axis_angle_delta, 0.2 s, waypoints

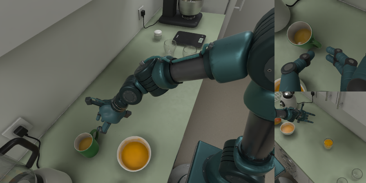R 547 101 122, 55 34 -77, 51 -86 -2, 26, tips 0 -23 144, 35 102 129, 12 21 146, -12 21 146, -35 102 129. Camera 229 263 666, 36 -53 -77, -88 -47 -10

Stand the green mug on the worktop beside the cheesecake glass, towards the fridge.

position: 0.1 0.0 -0.2; rotation: 0.70 -0.43 -0.56 0.1; gripper: 2.7; thumb: 0.0 -0.1 0.0; index: 0.0 0.1 0.0; middle: 0.0 0.1 0.0; ring: 0.0 0.1 0.0; little: 0.0 0.1 0.0
